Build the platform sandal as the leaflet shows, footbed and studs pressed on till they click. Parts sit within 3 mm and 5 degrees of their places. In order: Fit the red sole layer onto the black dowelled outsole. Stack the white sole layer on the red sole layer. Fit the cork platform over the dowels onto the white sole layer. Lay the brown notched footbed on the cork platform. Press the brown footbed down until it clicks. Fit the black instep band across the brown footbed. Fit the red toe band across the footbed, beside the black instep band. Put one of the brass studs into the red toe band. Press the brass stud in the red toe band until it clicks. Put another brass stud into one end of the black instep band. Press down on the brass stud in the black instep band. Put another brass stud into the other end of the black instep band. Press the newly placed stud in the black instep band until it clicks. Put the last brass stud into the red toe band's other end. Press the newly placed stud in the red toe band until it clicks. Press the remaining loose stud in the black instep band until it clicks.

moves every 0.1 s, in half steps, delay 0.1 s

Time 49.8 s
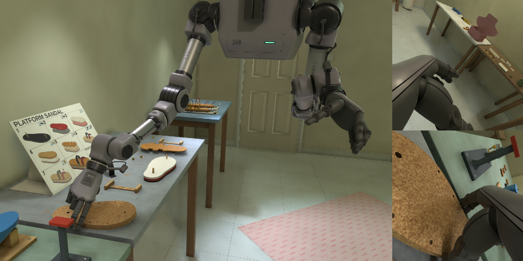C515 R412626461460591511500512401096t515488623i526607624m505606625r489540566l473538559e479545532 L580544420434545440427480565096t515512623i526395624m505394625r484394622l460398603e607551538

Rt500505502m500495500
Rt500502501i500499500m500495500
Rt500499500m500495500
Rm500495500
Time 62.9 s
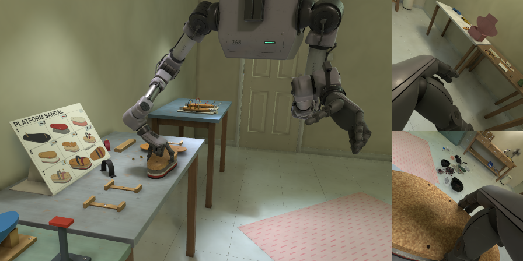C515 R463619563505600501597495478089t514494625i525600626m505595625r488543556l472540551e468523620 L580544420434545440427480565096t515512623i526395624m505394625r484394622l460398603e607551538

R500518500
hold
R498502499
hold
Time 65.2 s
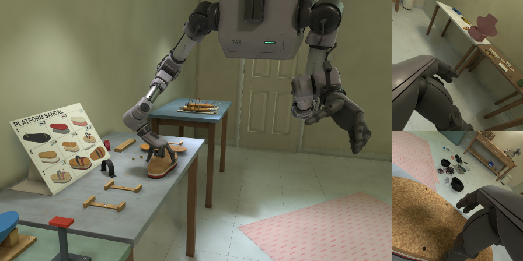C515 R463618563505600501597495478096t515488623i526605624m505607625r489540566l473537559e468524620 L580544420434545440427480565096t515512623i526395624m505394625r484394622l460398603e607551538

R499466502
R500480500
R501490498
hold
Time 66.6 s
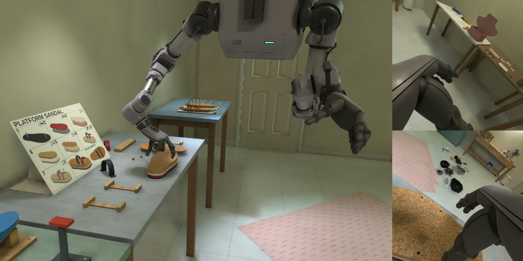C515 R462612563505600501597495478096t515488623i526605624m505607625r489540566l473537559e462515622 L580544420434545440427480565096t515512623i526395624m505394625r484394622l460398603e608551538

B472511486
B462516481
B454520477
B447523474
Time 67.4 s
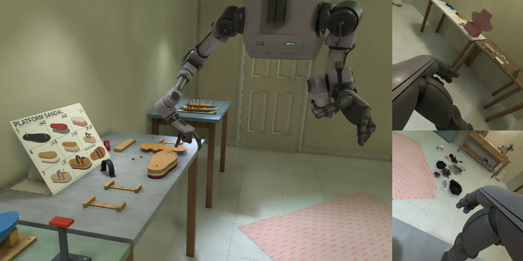C515 R496612597506600500594495466096t515488623i526605624m505607625r489540566l473537559e502515656 L595544441428545448435480573096t515512623i526395624m505394625r484394622l460398603e636551555

B441526470
B445524472
B453520476
B461517480
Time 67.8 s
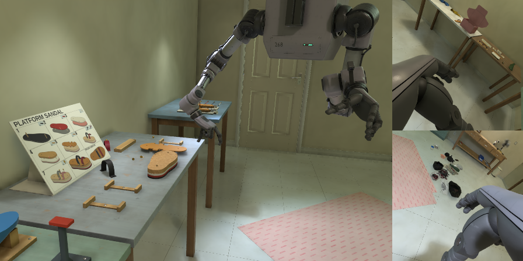C515 R523612619506600500591495458096t515488623i526605624m505607625r489540566l473537559e533515677 L607544455423545455441480579096t515512623i526395624m505394625r484394622l460398603e658551565

B471513485
B480508490
B491504495
hold
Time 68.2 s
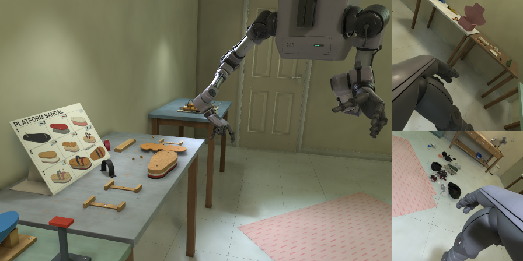C515 R538612630505600499589495454096t515488623i526605624m505607625r489540566l473537559e551515687 L614544461421545458445480581096t515512623i526395624m505394625r484394622l460398603e671551569

hold
hold
hold
hold
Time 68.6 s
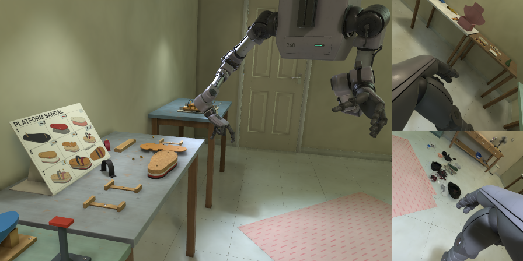C515 R537612630505600499589495454096t515488623i526605624m505607625r489540566l473537559e552515687 L614544461421545459446480581096t515512623i526395624m505394625r484394622l460398603e671551569

R500500500
hold
hold
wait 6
R487500500500508500500
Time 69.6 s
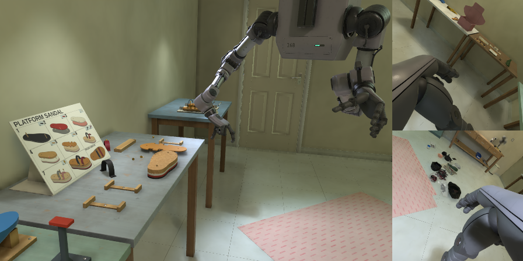C515 R538612630505600499588495454096t515488623i526605624m505607625r489540566l473537559e552515687 L614544461421545459446480581096t515512623i526395624m505394625r484394622l460398603e671551569

R470498499500516500500
R452496499500526500500
R442496499502534501500
R434498498502536501500
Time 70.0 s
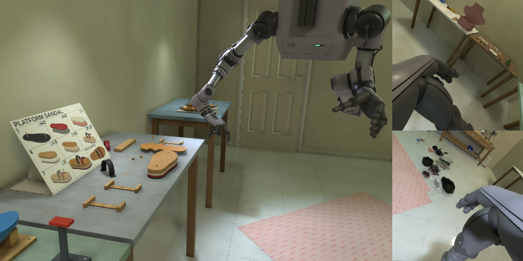C515 R531611630505600499581495442096t515488623i526605624m505607625r489540566l473537559e548513687 L614544461421545459446480581096t515512623i526395624m505394625r484394622l460398603e671551569

R432498498499538502500
R432496498499538502500
R433496499502538501500
R434496498502538501500
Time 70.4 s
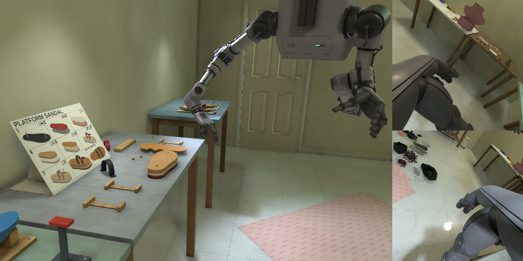C515 R516611630504600498562496422096t515488623i526605624m505607625r489540566l473537559e541508686 L614544462421545459446480581096t515512623i526395624m505394625r484394622l460398603e671551569

R433496497500538503500
R433496499499538502500
R432498498499538502500
R434498498500536503500
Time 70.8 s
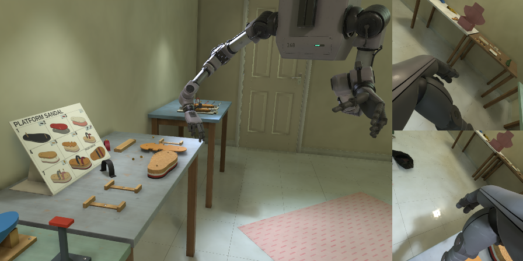C515 R504610629503600497541496409096t515488623i526605624m505607625r489540566l473537559e536506685 L614544462421545459446480581096t515512623i526395624m505394625r484394622l460398603e671551569

R436498496502538501500
R434496498502538501500
R434496498500538503500
R434496498500536503500
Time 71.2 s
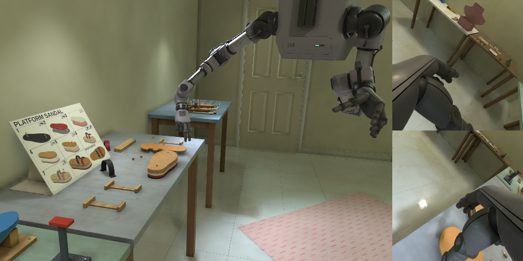C515 R488609629501600497511497401096t515488623i526605624m505607625r489540566l473537559e534507683 L614544461421545459446480581096t515512623i526395624m505394625r484394622l460398603e671551569

R436498496500536500500
R437500498500536500500
R442506499500532503500
R460522498500522503500
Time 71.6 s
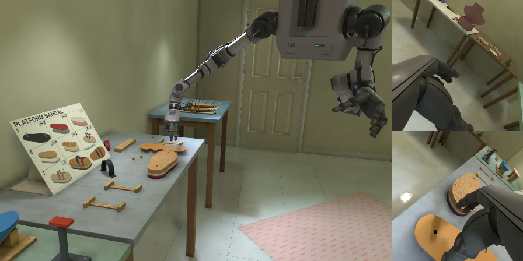C515 R474609628501600497484497401096t515488623i526605624m505607625r489540566l473537559e533511680 L614544461421545459446480581096t515512623i526395624m505394625r484394622l460398603e671551569

R481534498502512501500
R497526497
hold
R499500502
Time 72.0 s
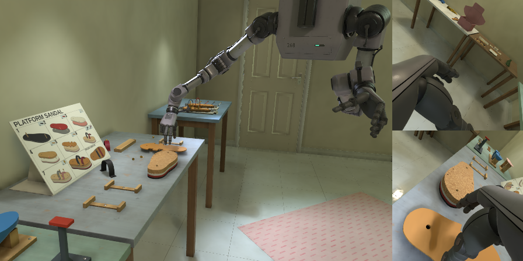C515 R470614628500600497476497403096t515488623i526605624m505607625r489540566l473537559e535518675 L614544461421545459446480581096t515512623i526395624m505394625r484394622l460398603e671551569

hold
hold
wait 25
R500502500
R500516500
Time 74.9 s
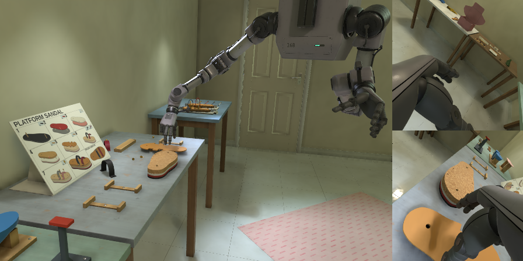C515 R470614628499600498477498403096t515488623i526605624m505607625r489540566l473537559e535518675 L614544461421545459446480581096t515512623i526395624m505394625r484394622l460398603e671551569

R498532499499500502500
R500542497
R498542499
R498538499
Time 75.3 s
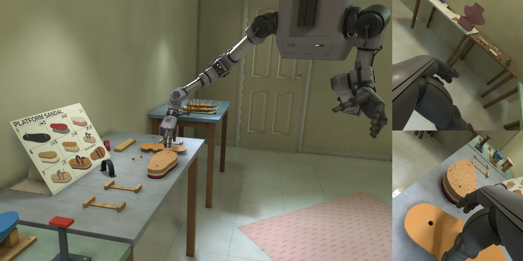C515 R470619628499600497477497403096t515488623i526605624m505607625r489540566l473537559e536524671 L614544461421545459446480581096t515512623i526395624m505394625r484394622l460398603e671551569

R498530499
R501516498
hold
hold
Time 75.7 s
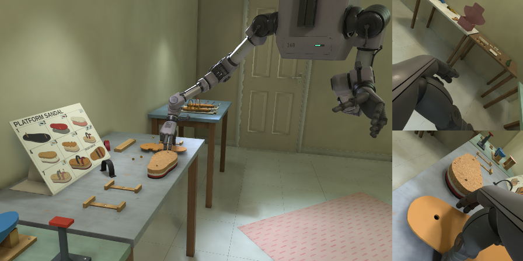C515 R470626627499600497477497403096t515488623i526605624m505607625r489540566l473537559e536529665 L614544461421545458446480581096t515512623i526395624m505394625r484394622l460398603e671551569

R499500502t500505502i499494502m500498500
Rt500508502i499491501m500495500
hold
Ri500496500m500495500
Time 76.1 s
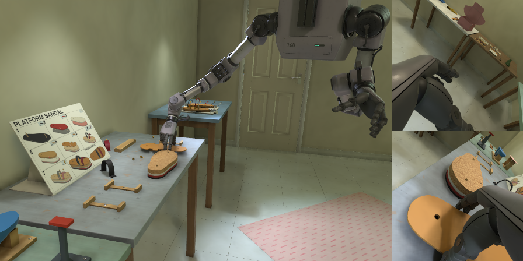C515 R470626628499600497477497403095t515493625i525600626m505605625r489540566l473537559e536529665 L614544461421545459446480581096t515512623i526395624m505394625r484394622l460398603e671551569

Rt500498500i500501500m500495500
Rm500495500
Rt500509501i500495500m500497500
Rt501530502i499486502m500491501r500501498l500500498
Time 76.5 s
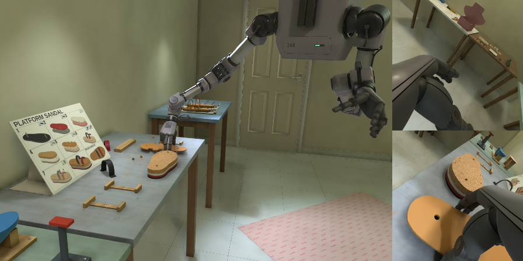C515 R470626628499600497477497403092t515492624i525598625m505599625r489540566l473537559e536529665 L614544461421545459446480581096t515512623i526395624m505394625r484394622l460398603e671551569

Rt501545498i498478501m500482500r500500497
Rt502545497i498476501m500477499r500500497l500500497
R500498500i498475500m500476498r500500497
R500488500t504542496i498475500r500500497l500500498
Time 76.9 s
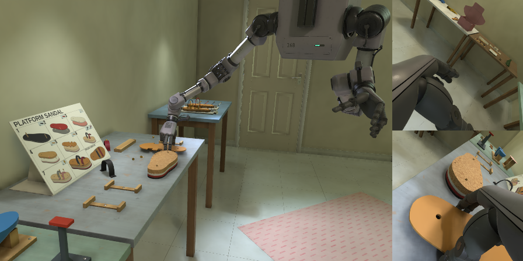C515 R470626628499600497477497403083t514500625i525596626m505600626r489540563l473537557e536529665 L614544461421545459446480581096t515512623i526395624m505394625r484394622l460398603e671551569

R500476500l500500498
R499462502i498476500m500478499r500501497l500500498
R499454502
R500458500t504543496r500501497l500501498
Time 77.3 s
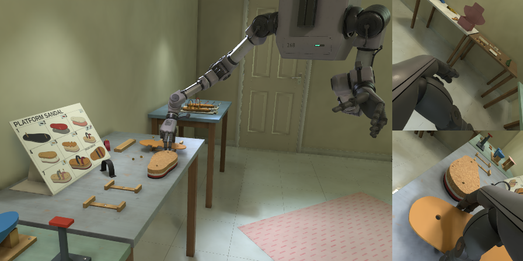C515 R470622628499600497477497403082t514500625i525595626m505598625r489540560l473537555e536525669 L614544461421545459446480581096t515512623i526395624m505394625r484394622l460398603e671551569

R501468498
R501484498
Rt505543496r500501499l500501499
hold
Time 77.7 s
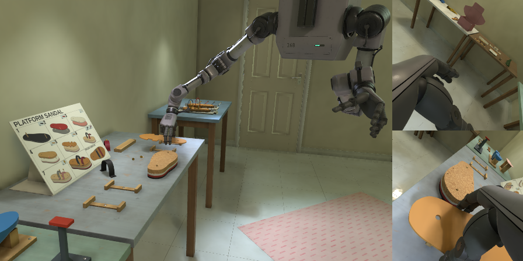C515 R470614628499600497477497403082t514500625i525595626m505598625r488541557l473538553e535519675 L614544462421545459446480581096t515512623i526395624m505394625r484394622l460398603e671551569

hold
R498486496500508500500r500501499l500501499
R496470489500516500500
R497454482500524500500
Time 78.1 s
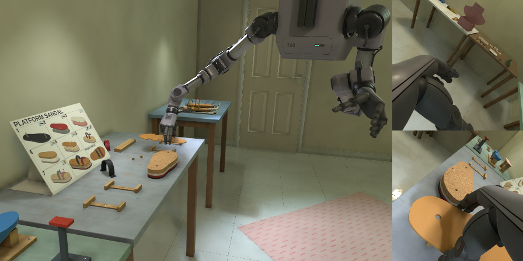C515 R470613627499600497475497403082t516500625i525595626m505598626r488543556l472539552e535518675 L614544461421545459446480581096t515512623i526395624m505394625r484394622l460398603e671551569

R496446473498530499500
R498444462498534499500
R495446452498536499500
R496450442496538499500
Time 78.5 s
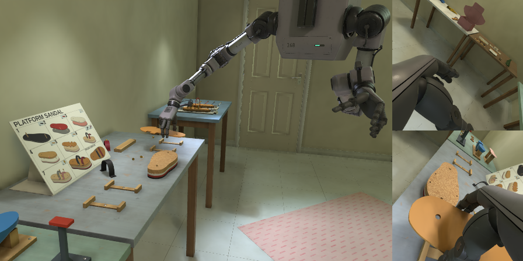C515 R469603622499600498455497410082t516500625i525595626m505598626r488543555l472540551e535509682 L614544462421545459446480581096t515512623i526395624m505394625r484394622l460398603e671551569

R495456439497538500500
R494464435498538499500
R492472434498536499500
R490480430497536500500
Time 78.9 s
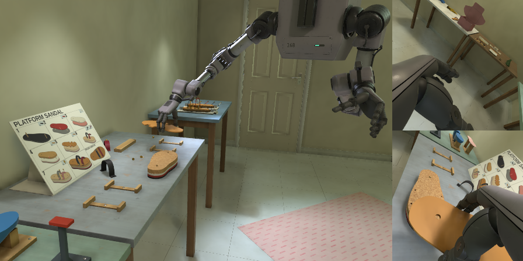C515 R468593609499600496433497426082t516500625i525595626m505598626r488543555l472540551e539515681 L614544462421545459446480581096t515512623i526395624m505394625r484394622l460398603e671551569

R490486430499538502500
R492492428500538500500
R493498427500536500500
R491506426500536500500
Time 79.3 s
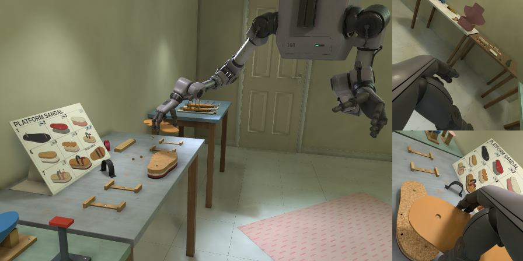C515 R466590597499600495417496444082t516500625i525595626m505598626r488543555l472540551e546534667 L614544461421545458445480581096t515512623i526395624m505394625r484394622l460398603e671551569

R492514428500536500500
R492520431500536500500
R493528432500536500500
R495534437500536500500
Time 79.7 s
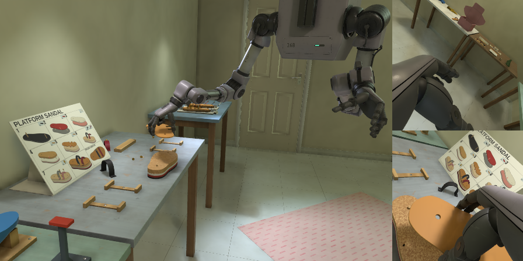C515 R464592580498600495404497471082t516500625i525595626m505598626r488543555l472540551e553549640 L614544461421545458445480581096t515512623i526395624m505394625r484394622l460398603e671551569

R494542441498536499500t502543496
R493548448500536500500
R495556452501536498500
R496562461500534500500
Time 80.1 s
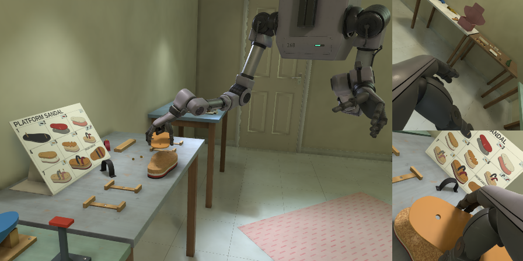C515 R463601567498600495400498498082t515500625i525595626m505598626r488543555l472540551e555552618 L614544462421545458445480581096t515512623i526395624m505394625r484394622l460398603e671551569

R497564472500530500500
R499558486500520500500
R501544493500510500500
R500524500
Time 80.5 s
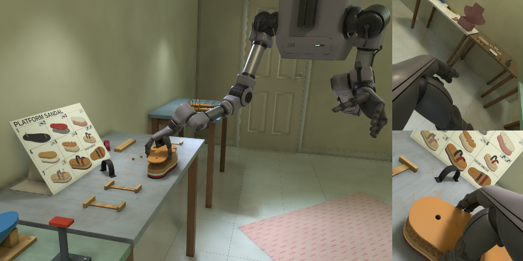C515 R462614560498600495402498519082t514500625i525595625m505598626r488543555l472540551e554550604 L614544461421545458446480581096t515512623i526395624m505394625r484394622l460398603e671551569

R500508500
hold
hold
R503502503t504542496
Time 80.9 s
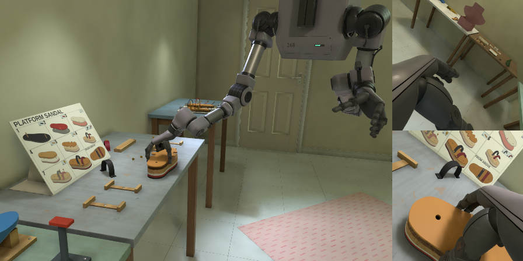C515 R462617560497600495402498520082t514500625i525595625m505598626r488543555l472540551e553550603 L614544461421545459446480581096t515512623i526395624m505394625r484394622l460398603e671551569

R503504503497498500500
R503504503
R500504503
R499506502
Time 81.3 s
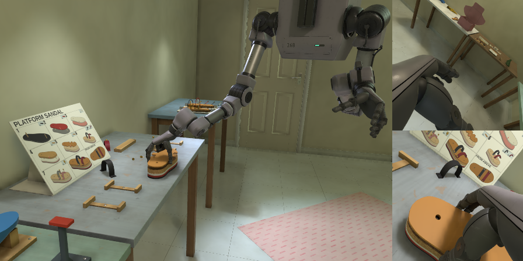C515 R463618561497600494402498519082t515500625i525595626m505598626r488543555l472540551e554550604 L614544462421545459446480581096t515512623i526395624m505394625r484394622l460398603e671551569

R500508500
R502510501
R503512500
hold
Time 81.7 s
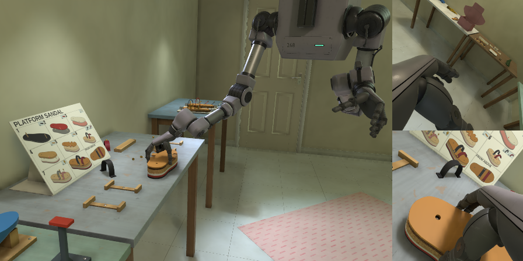C515 R462619561497600494402498519082t515499625i525595626m505598625r488543555l472540551e553550604 L614544461421545459446480581096t515512623i526395624m505394625r484394622l460398603e671551569

hold
Rt505543496m499480499
hold
R503508503
R504498501
R506488502
R504488501
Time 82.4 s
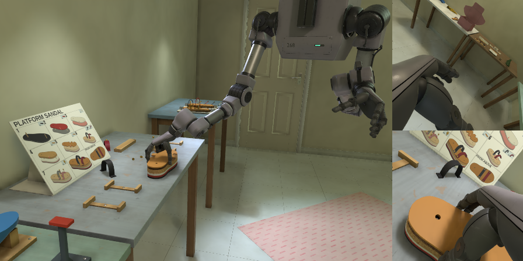C515 R462618561497600494402498519082t515499625i525594625m505597625r488543555l472540551e554550604 L614544461421545459446480581096t515512623i526395624m505394625r484394622l460398603e671551569

hold
hold
hold
R497502500500498500500
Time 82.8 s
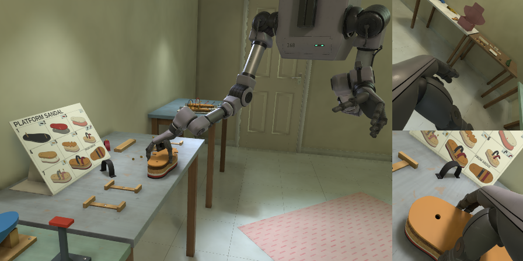C515 R463617561497600494402499519081t516500625i525595625m505597626r488543555l472540551e554550605 L614544461421545459446480581096t515512623i526395624m505394625r484394622l460398603e671551569

R497504500
R497506500500498500500
R499506502
R499506502t502542496i498476500
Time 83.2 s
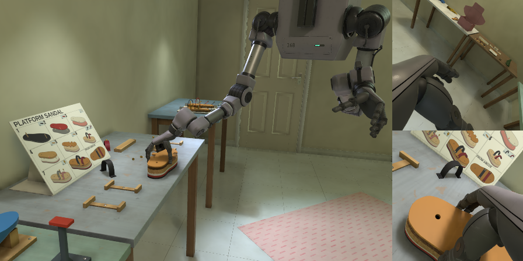C515 R462618561497600494402499518081t516500625i525595625m505597626r488543555l472540551e554550604 L614544461421545459446480581096t515512623i526395624m505394625r484394622l460398603e671551569

R500508500
R500510500
R502510501
R503510503
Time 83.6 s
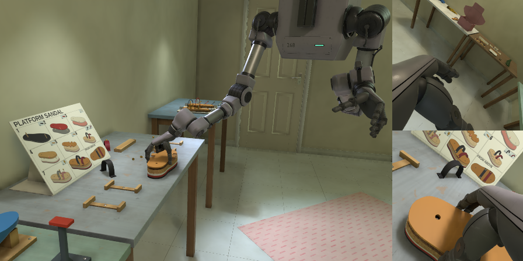C515 R462619561497600494402498518082t516499625i525594625m505597626r488543555l472540551e553550604 L614544461421545459446480581096t515512623i526395624m505394625r484394622l460398603e671551569

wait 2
R503498503
R504488501
R504488501
hold
